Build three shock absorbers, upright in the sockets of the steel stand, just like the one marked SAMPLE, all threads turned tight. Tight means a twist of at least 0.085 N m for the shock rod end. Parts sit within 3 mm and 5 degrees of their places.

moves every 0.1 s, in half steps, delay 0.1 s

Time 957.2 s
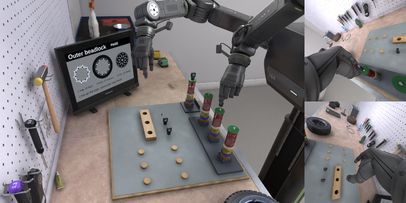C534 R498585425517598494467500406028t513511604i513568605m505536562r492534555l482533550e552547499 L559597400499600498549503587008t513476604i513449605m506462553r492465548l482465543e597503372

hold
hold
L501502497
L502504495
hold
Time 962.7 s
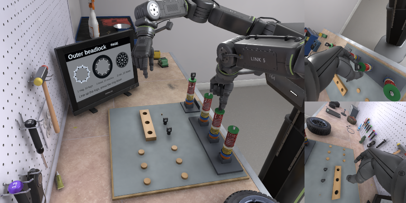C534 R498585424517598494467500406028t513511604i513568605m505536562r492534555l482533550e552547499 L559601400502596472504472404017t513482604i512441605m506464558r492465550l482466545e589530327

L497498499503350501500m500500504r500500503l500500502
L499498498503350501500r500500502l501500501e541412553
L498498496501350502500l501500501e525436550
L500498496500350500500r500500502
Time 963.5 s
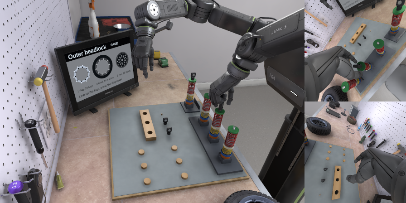C534 R498585425517598494467500406028t513511604i513568605m505536562r492534555l482533550e552548499 L559600400527596508593472525016t513481605i513441605m506464562r492466555l482467550e597509344

L505498496498358501500e476496553
L505500496498396501500
L504500498
hold
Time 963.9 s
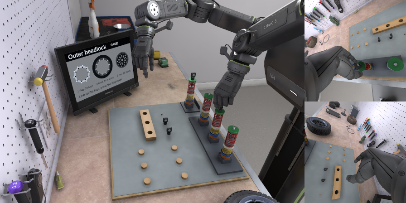C534 R498585425517598494467500406028t513511604i513568605m505536562r492534555l482533550e552547499 L559600400519596520567472569016t513481605i513441605m506464562r492466555l482467550e594508352

hold
hold
hold
L502500499t500495500i500504500
Li500509500
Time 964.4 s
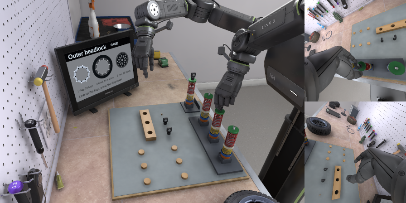C534 R498585425517598494467500406028t513511604i513568605m505536562r492534555l482533550e552547499 L559600400519596520565472571013t513479605i513442605m506464562r492466555l482467550e594508352

Lt500495500i500507500
Lt500496500
L502498499500502500500t500496499
L502498499500506500500t501489497i502510497m500499498r500500498l500500498
L502500499500526500500t502483494i503516494m500500497l501500498
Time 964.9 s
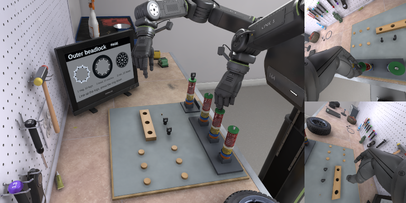C534 R498585425517598494467500406028t513511604i513568605m505536562r492534555l482533550e552547499 L559600400519596520566472570009t513476605i513445606m506464562r492466555l482467550e594509352

L500500500502550499500t502483494i503517493r500500498
L501500502502588499500t501482494i502518493m500500497r500500498l501500498
L502498504503618501500r500500498
L502498506501638502500i503517494m500500497r500500498l500500498e499544418
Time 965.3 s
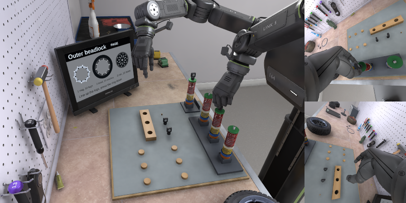C534 R498585425517598494467500406028t513511604i513568605m505536562r492534555l482533550e552547499 L559601400525596513584472546008t513475604i513447605m506464558r492466553l483467547e594512345

L502498506501646502500r500500498l500500498
L504498505501648502500e496560422
L504498505501648502500m500500497r500500498l500500498
L505498502501648502500
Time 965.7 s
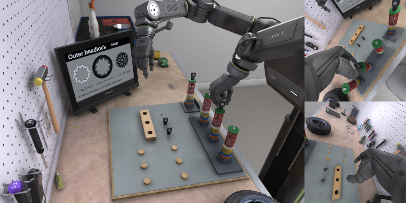C534 R498585425517598494467500406028t513511604i513568605m505536562r492534555l482533550e552548499 L559600401527596491591472470008t513475604i513447605m506464556r492466550l482467545e593521332

L505498502501648502500r500500498l500499498e478580446
L507500501500650500500
L507500501500650500500m500499499r500499498
L509500501502650499500e461574494
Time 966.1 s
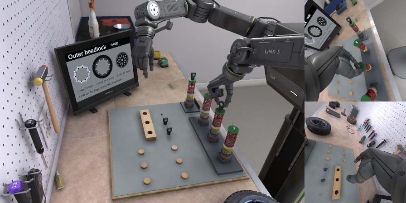C534 R498585424517598494467500406028t513511604i513568605m505536562r492534555l482533550e552547499 L559600401511596474539472413008t513475604i513447605m506464553r492466548l482466543e589534324

L508500499502650499500e458566508
L508498499502650499500e457552522
L508498499502642499500r499499500l500499500e463518537
L506498500500604500500e475498534
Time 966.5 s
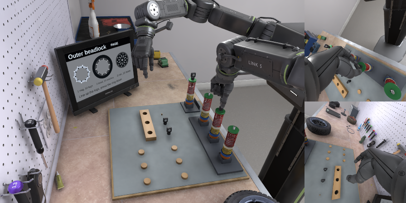C534 R498585425517598494467500406028t513511604i513568605m505536562r492534555l482533550e552547499 L560601400489596475461473412008t513475604i513447605m506463553r492465547l482466543e583542326

L504498500500558500500
hold
hold
hold
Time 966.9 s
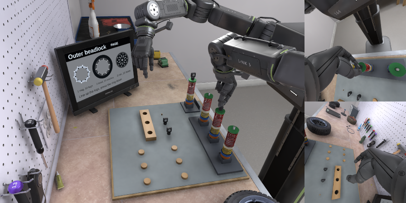C534 R498585425517598494467500406028t513511604i513568605m505536562r492534555l482533550e552547499 L560600401481596480433473431008t513475604i513447605m506463553r491464547l482465543e581541329

hold
Lt500491498i501509498
L502498499t500499500i500501500
Lt500501500i500499500
L502498499500494500500t500502500i500499500
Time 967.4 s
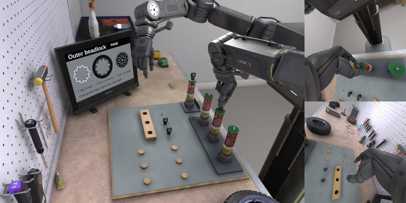C534 R498585425517598494467500406028t513511604i513568605m505536562r492534555l482533550e552547499 L559600401481596480433473431010t513476605i513445605m506463553r491464547l482465543e581541329

L502498499500476500500t500502500i500498500e509490494
L500500500500450500500t500502500i500498500
L500500500500412500500t500502500
L499500503500382500500t500503500m500501504r500500501l500500501e536456483
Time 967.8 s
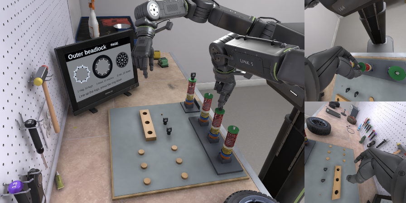C534 R498585425517598494467500406028t513511604i513568605m505536562r492534555l482533550e552547499 L559601401486596476451473417014t513478605i513443605m506463553r491464547l482465543e583539328

L498498501500362500500t500502500i500499500m500501506r501503503l500502504
L498498501500354500500i500499500r500502505
L497498499501352502500m500500504e548412522
L497498499501352502500l501500503
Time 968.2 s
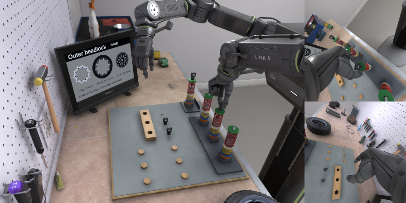C534 R498585424517598494467500406028t513511604i513568605m505536562r492534555l482533550e552547499 L559601400510596474534472410015t513480605i513441605m506464559r491467552l482467547e591528327

L497496497500350500500r500499503e540404557
L498496496502350499500m499500502r500500502e530422563
L498498496502350499500r500500502l500500501e518442560
L500498496501350502500l500500501
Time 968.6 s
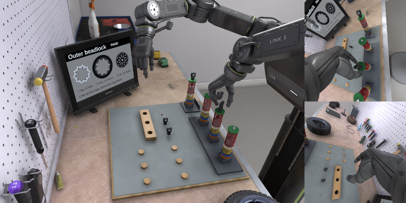C534 R498585425517598494467500406028t513511604i513568605m505536562r492534555l482533550e552547499 L559600400527596490589471465015t513480605i513441605m505464561r491466555l482467549e596514336

L500498494501350502500m500500502r500500501e497470566
L502498495499350503500
L502500495498350501500e483486565
L505498496498358501500e473500550
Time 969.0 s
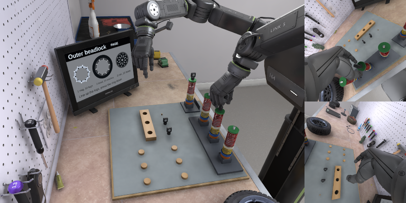C534 R498585425517598494467500406028t513511604i513568605m505536562r492534555l482533550e552547499 L559600400526596510590472534015t513480605i513441605m505464562r492466555l482467550e596508347

L505498496498396501500
hold
L503500497500478500500
hold
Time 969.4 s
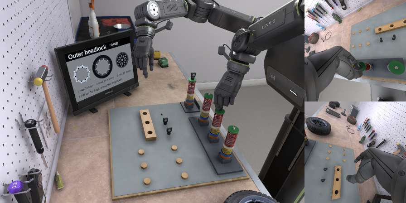C534 R498585425517598494467500406028t513511604i513568605m505536562r492534555l482533550e552547499 L559600400519596520565472570015t513480605i513441605m505464563r492466555l482467550e594509351

hold
hold
Lt500494500i500505500
L501500502
L501500502500502500500i500506500
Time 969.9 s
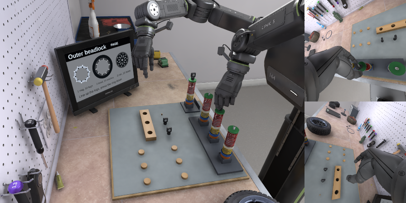C534 R498585425517598494467500406028t513511604i513568605m505536562r492534555l482533550e552547499 L559600400519596520565472571012t513478605i513443606m505464563r492466555l482467550e594509351

Lt500497500i500502500
Lt501493498i501508498m500500499
L502498499501506502500t501486496i502514496m500500497r500500498l500500498
L502498499501526502500t502482493i503519493l501500498
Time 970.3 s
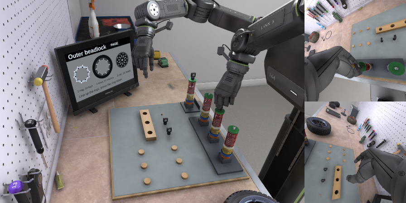C534 R498585425517598494467500406028t513511604i513568605m505536562r492534555l482533550e552547499 L559600400519596520566472570009t513475605i513445606m505464562r492466555l482467550e593509351

L503498501501552502500m500500497r500500497
L501500502500588500500t501482494i503519493m500500497l501500498
L502498504500616500500r500500498
L502498504500636500500m500500497r500500498l500500498e499546418
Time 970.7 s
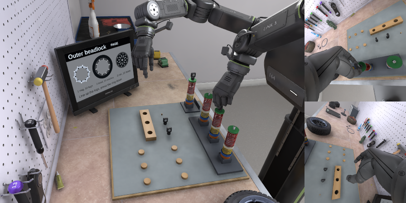C534 R498585425517598494467500406028t513511604i513568605m505536562r492534555l482533550e552547499 L559600401524596513584472546007t513475604i513446605m505464558r492466552l483467547e593512345

L504498505502644499500
L504498505502648499500m500500497r500500498l500500498e496560420
L504500505503650501500
L506500504501650502500m500500498r500500498l500499498
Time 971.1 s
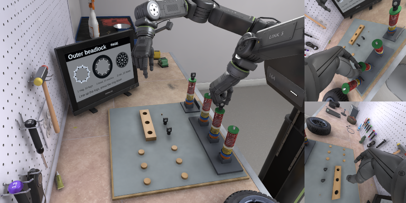C534 R498585425517598494467500406028t513511604i513568605m505536562r492534555l482533550e552547499 L559600401526596489588471461007t513475604i513446605m505464555r492467550l482467545e593521332

L505500502501650502500
L507498501501648502500e472582464
L507498501502650499500m500499499r500499499l500499499
L509498501502650499500e462572496
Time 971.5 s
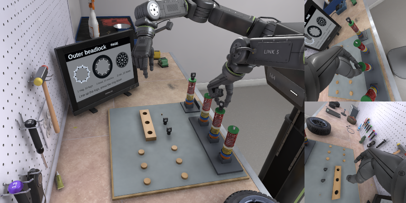C534 R498585425517598494467500406028t513511604i513568605m505536562r492534555l482533550e552547499 L559600401512596474539472413007t513475604i513446605m505464554r492466549l482466544e589534324

L508500499502650499500e458568508
L508500499501650502500e458550524
L508500499501642502500t500482494r500499499e464516538
L506498500500604500500e476494536
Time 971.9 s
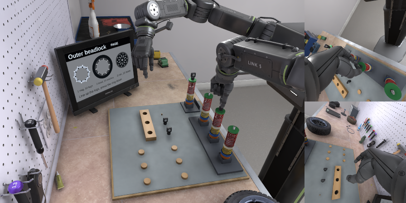C534 R498585425517598494467500406028t513511604i513568605m505536562r492534555l482533550e552547499 L559601401489596475461472412008t513475604i513446605m505463553r492466548l482465543e583542327

L504498498500558500500
hold
L502498499500506500500
hold
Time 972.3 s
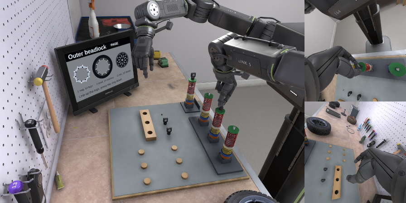C534 R498585425517598494467500406028t513511604i513568605m505536562r492534555l482533550e552547499 L559600401481596481433473431008t513475604i513446605m505463553r492465547l482465543e581541329

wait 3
Lt500486496i502514496r500499500
Lt500495499i501505499
Lt500501500i500499500r500501500
L502500499500494500500t500501500i500499500r500501500
L502500499500474500500t500502500i500498500
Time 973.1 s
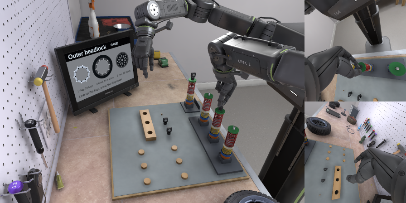C534 R498585425517598494467500406028t513511604i513568605m505536562r492534555l482533550e552547499 L559600401481596481433473431011t513476605i512444606m505463553r492465547l482465543e581541329

L500500500498448501500t500502500i500498500e513486490
L500500500498412501500t500504500i500496500
L498498501498382501500i500497500e536454483
L498498501501362502500m500501503r500500502l500501502
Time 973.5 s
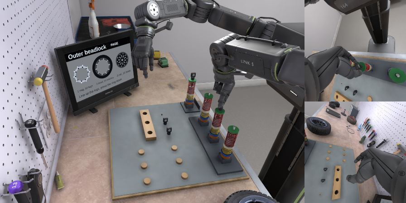C534 R498585425517598494467500406028t513511604i513568605m505536562r492534555l482533550e552547499 L559601401491596473466472410016t512480605i512441606m505463553r492465547l482465543e585537327

L498498501503354501500m500501506r500501505l500501503e548424502
L498498501503352501500m500501506r500501504l501502503
L497498499502352499500m500500505l501501504e548400543
L497498499502352499500i500501500m500500504r500500502e541404559
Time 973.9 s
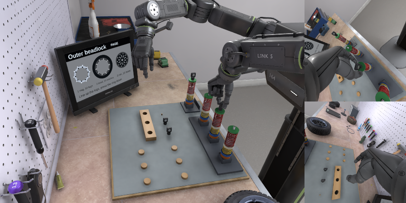C534 R498585424517598494467500406028t513511604i513568605m505536562r492534555l482533550e552547499 L559601401510596474534472410016t512481605i513440606m505464559r492466551l482467546e592524329

L498498496500352500500m500500502l500500503e532416567
L498498496500350500500m500500502e517442562
L500498494501350502500m500499501r500500502
L500498494501350502500l500500501e498468564
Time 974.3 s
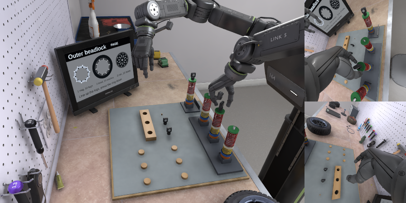C534 R498585425517598494467500406028t513511604i513568605m505536562r492534555l482533550e552548499 L559601400528596492592471475016t512481605i513441606m505464562r492466553l482467549e597512339

L501498493501350502500
L502498495498350501500r500500501e482486563
L505498496498356501500e472502548
L506498498498396501500
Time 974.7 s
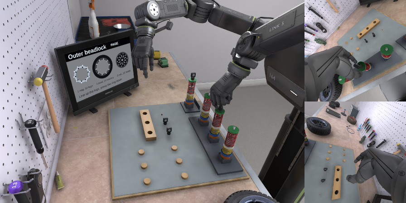C534 R498585425517598494467500406028t513511604i513568605m505536562r492534555l482533550e552548499 L559600400525596513586472543016t512481605i513441606m506463562r492466555l482467550e595508350

hold
hold
L504500498500494500500
hold
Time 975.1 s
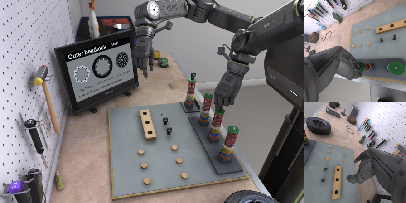C534 R498585425517598494467500406028t513511604i513568605m505536562r492534555l482533550e552547499 L559600400519596520565472570016t512481605i513441606m505463562r492466555l482467550e594509351

L502500499
hold
hold
Lt500496500i500505500
L502498499500502500500t500494500i500507500
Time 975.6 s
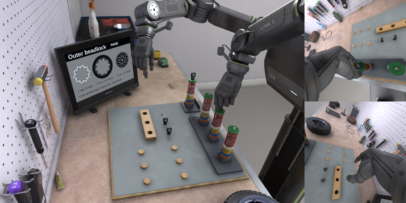C534 R498585425517598494467500406028t513511604i513568605m505536562r492534555l482533550e552547499 L559601400519596520565472571015t512480605i513442606m506463562r492466555l482467550e593509352

Li500507500
Lt500495500i500506500
Lt501495499i501507498
L502500499501506502500t501489496i502513495m500500498r500500498l500500498
L502500499501526502500t502484494i503517493m500500497
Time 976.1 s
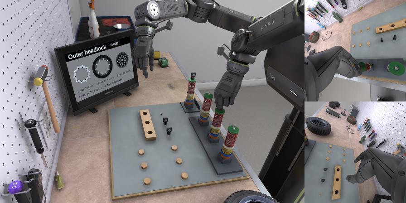C534 R498585425517598494467500406028t513511604i513568605m505536562r492534555l482533550e552547499 L559600400519596520566472570009t513477605i513447606m506463562r492466555l482467550e593509351

L500498500500552500500t501483494i503517494r500500497l501500498
L501498502500586500500t501482494i503517494m500500497l501499498
L502498504502616499500r500500498
L502498506502636499500i503518493m500500497r499500498l500500498e498546416
